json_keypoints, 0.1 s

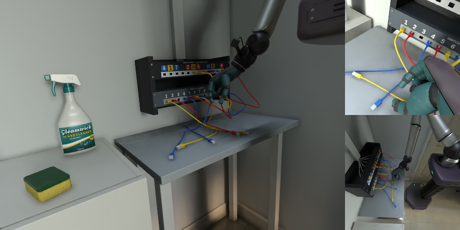R 438 72 934, -9 36 -93, 98 20 -1, 11, tips 15 28 124, 16 65 125, 6 44 74, -10 40 66, -21 39 59. Base. Camera -40 586 1031, 82 -53 -20, -56 -83 -8
{"arm": {"points": [448.6, 28.3, 1045.0, 422.9, 68.9, 934.0, 453.5, 75.2, 933.6], "thumb": [14.7, 28.1, 124.4], "index": [15.5, 65.2, 125.2], "middle": [5.8, 43.5, 74.0], "ring": [-9.7, 40.4, 65.8], "little": [-21.0, 39.3, 59.3]}, "base": [0.0, 0.0, 0.000]}

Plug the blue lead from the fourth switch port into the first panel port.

{"arm": {"points": [461.4, 55.2, 1014.7, 426.3, 79.8, 901.6, 452.8, 96.2, 901.2], "thumb": [14.9, 28.0, 124.3], "index": [15.3, 65.7, 125.2], "middle": [5.7, 43.4, 74.0], "little": [-20.7, 39.3, 59.5]}, "base": [0.1, 0.0, 0.000]}
